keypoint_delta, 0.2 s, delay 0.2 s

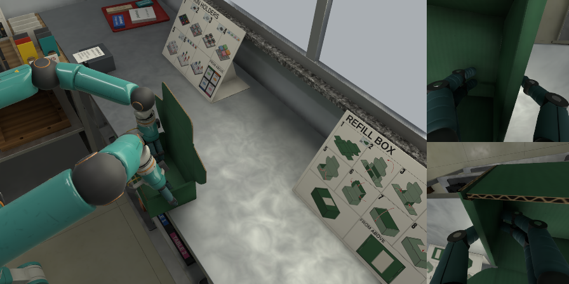R -125 907 645, 39 92 -6, -44 24 87, 7, tips 0 -13 144, 12 12 145, -12 10 146. L -213 927 852, -2 100 3, -54 -3 84, 73, tips 0 45 145, 12 -45 146, -12 -45 147. Base. Camera 948, 0 72 70, 100 0 0

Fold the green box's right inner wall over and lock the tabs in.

R514497465472511571476496560t500505498i500497499m500493497 L501508499493498508499503501t500500500i500498500m500501501 B500500500
